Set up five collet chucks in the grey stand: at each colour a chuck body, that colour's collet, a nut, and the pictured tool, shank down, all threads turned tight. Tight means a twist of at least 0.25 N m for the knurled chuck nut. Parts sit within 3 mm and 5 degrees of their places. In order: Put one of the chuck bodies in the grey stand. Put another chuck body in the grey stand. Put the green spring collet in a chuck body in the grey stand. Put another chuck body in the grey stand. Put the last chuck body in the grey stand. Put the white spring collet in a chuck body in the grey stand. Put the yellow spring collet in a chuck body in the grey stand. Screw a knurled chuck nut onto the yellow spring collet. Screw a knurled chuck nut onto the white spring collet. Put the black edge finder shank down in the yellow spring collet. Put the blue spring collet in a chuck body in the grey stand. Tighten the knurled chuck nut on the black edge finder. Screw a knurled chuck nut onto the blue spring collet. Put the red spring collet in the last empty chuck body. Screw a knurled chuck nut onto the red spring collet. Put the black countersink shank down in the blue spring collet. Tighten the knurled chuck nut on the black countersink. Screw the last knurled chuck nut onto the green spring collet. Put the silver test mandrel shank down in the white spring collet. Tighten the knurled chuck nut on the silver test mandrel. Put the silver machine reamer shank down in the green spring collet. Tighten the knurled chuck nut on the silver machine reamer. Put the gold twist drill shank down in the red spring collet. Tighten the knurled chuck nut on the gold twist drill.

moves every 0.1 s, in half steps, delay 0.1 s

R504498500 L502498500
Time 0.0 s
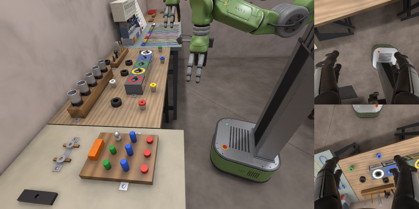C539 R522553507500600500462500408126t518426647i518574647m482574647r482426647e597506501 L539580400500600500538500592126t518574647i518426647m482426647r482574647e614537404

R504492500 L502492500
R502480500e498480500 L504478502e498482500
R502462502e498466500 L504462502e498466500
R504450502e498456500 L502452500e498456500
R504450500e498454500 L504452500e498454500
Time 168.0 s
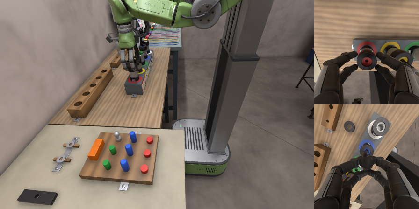C539 R476561480500600500591500541009t518486646i518512647m482507644r482497643e546523500 L467577418500600500513500599043t518530646i518471646m482470646r482530646e542525405

R504500500508500492500
hold
hold
hold
R504498500
hold
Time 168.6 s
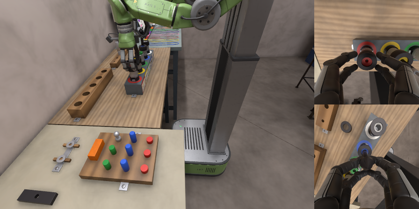C539 R477561480505600504591494540009t518486646i518512647m482507644r482497643e544520499 L467577418500600500513500599043t518530646i518471646m482470646r482530646e542526405

hold
hold
R502500500
R500504502i500475487
R500508502
R500510502
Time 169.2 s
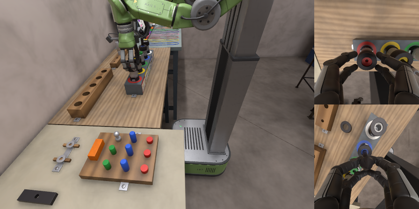C539 R477562480505600504591494541009t518486646i518512647m482507644r482497643e544520499 L467577418500600500513500599043t518530646i518471646m482470646r482530646e542526405

R502510502
R502508502500500500500
R502508500
R502506500
R502508498502500502500
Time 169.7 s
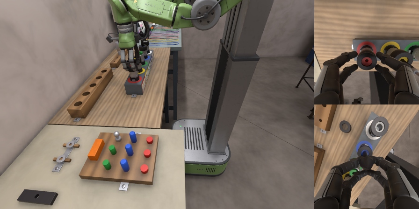C539 R476565480505600504591493540009t518486646i518512647m482507644r482497643e544522499 L467577418500600500513500599043t518530646i518471646m482470646r482530646e542526405

R504508498
R504508498502500504500
R504508500502500504500
R504504500
hold
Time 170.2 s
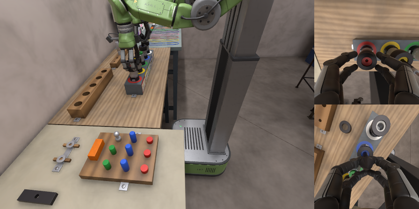C539 R477567480503600506591495540009t518486646i518512647m482507644r482497643e545525499 L467577418500600500513500599043t518530646i518471646m482470646r482530646e542526405

hold
R502512500 L500500502498498502500t500496500i500504500m500504500r500496500
R502526500 L500500502498496502500r500495500
R502532500 L502498500500496500500t500496500i500504500m500504500
R502528500t500510496i500480490m500488494r500512494 L504498500500506500500t500496500i500504500m500504500r500495500
